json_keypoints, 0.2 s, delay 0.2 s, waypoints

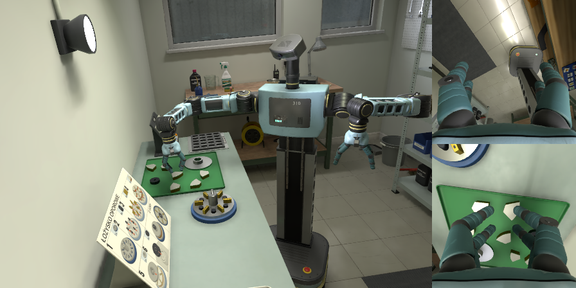R 458 -454 136, -1 8 -100, 62 -78 -7, 30, tips 19 -23 131, 19 23 131, -19 23 131, -19 -23 131. L 330 300 208, 0 0 -100, 0 -100 0, 112, tips 19 66 131, 19 -66 131, -19 -66 131, -19 66 131. Base. Camera 1500 289 783, -82 -41 -40, -41 91 -8
{"right": {"points": [459.8, -463.7, 255.5, 442.7, -434.8, 137.6, 473.6, -474.1, 134.1], "thumb": [18.8, -23.5, 131.5], "index": [18.6, 22.8, 131.2], "middle": [-18.6, 22.8, 131.0], "ring": [-18.6, -23.0, 130.9]}, "left": {"points": [330.5, 299.9, 327.8, 330.3, 234.1, 207.8, 330.3, 365.8, 207.8], "thumb": [18.6, 66.1, 131.0], "index": [18.6, -66.1, 131.0], "middle": [-18.6, -66.1, 131.0], "ring": [-18.6, 66.1, 131.0]}, "base": [0.0, 0.0, 0.000]}

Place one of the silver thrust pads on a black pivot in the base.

{"right": {"points": [455.6, -492.0, 219.7, 440.6, -460.8, 102.1, 464.3, -505.2, 98.1], "thumb": [18.8, -23.8, 131.4], "index": [18.6, 23.4, 131.1], "middle": [-18.6, 22.9, 130.9], "ring": [-18.6, -23.3, 131.0]}, "left": {"points": [330.2, 300.0, 327.8, 330.0, 234.2, 207.8, 330.1, 365.9, 207.9]}, "base": [0.1, 0.0, 0.000]}
